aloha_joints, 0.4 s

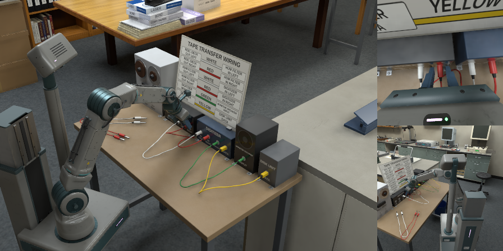R joints -56 23 21 92 -20 37 21, 270 588 58, 21 46 -86, 90 -43 -1, 28. Torso joints 293. Base. Camera 976 -922 1086, -36 77 -53, 91 41 -1
[-0.972, 0.406, 0.365, 1.609, -0.348, 0.650, 0.372, 0.25, 0.293, 0.000, 0.000, 0.000]

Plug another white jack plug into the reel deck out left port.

[-0.981, 0.352, 0.361, 1.653, -0.352, 0.639, 0.398, 0.25, 0.294, 0.000, 0.000, 0.000]
